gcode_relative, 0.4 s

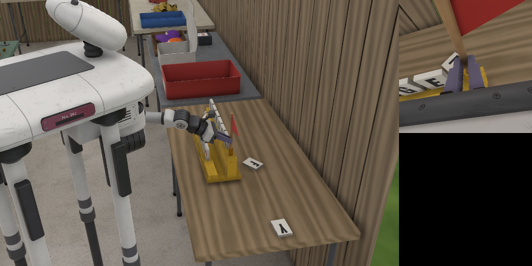R 721 8 192, 72 -49 -50, -56 -83 0, 10. Base. Camera -350 -1081 1120, 55 66 -51, 76 -65 -2

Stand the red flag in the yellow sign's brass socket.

G91 G1 X0.0 Y0.0 Z0.0 A0.0 B0.0 C0.0 S32.4
